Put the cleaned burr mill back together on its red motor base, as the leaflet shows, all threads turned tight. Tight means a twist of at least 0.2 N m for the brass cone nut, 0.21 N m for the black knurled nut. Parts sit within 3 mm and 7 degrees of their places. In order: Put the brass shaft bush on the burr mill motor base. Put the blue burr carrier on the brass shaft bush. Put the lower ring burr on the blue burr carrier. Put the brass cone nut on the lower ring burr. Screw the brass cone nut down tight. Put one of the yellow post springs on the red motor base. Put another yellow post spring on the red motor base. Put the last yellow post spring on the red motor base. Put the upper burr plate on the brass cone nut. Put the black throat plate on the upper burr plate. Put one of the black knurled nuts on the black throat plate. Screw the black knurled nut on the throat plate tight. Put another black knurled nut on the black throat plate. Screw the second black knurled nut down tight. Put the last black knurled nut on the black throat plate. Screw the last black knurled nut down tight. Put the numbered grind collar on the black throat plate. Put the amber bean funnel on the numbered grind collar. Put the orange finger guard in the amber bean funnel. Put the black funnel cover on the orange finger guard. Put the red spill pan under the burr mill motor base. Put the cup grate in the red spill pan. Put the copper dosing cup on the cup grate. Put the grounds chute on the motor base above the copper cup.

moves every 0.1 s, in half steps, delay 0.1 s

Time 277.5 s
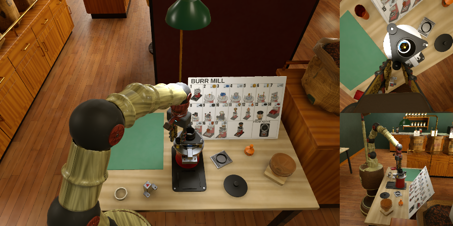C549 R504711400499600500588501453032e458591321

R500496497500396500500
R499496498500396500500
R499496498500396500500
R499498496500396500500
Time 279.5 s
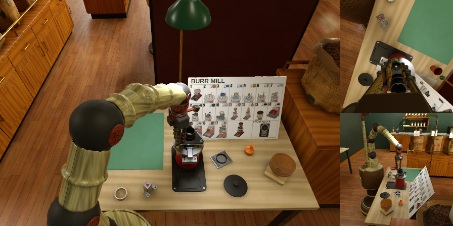C549 R504711399499600500461500592025e458591321

R499496498500604500500
R499496496500604500500
R499496496499604498500
R499496496499606498500
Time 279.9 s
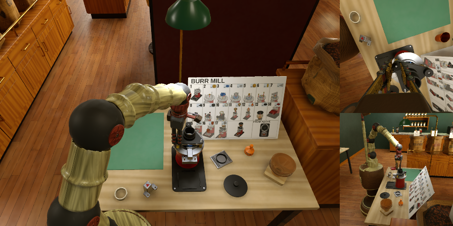C549 R504711400499600500534500594025e458591321

R499496496500606500500
R499496496500604500500
R498496494500604500500
R496496495500604500500
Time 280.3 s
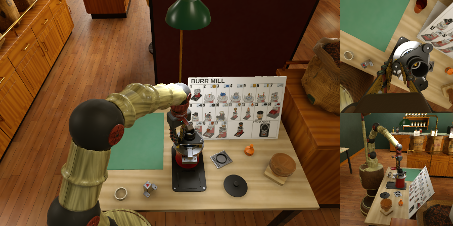C549 R504711400499600500590500543025e458591321

R496496495498604501500
R496496495498606501500
R496496495497606500500
R496496495497604500500
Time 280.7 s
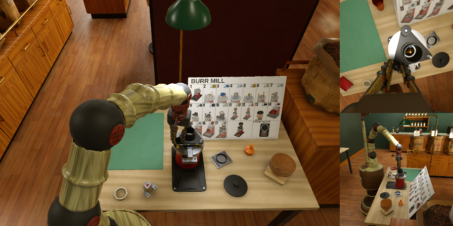C549 R504711400499600500595501468025e458591321

R496496495500604500500
R495496497500604500500
R495496497498598501500
R495496497498588501510
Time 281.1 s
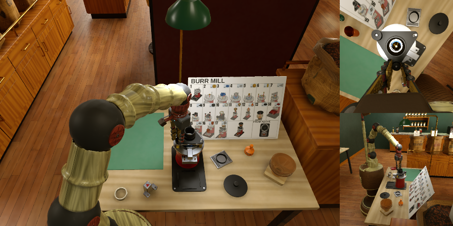C549 R504711400500600500554501416025e458591321

R495496497498562501507
R495496497500534500500
R495496497500514500500
hold
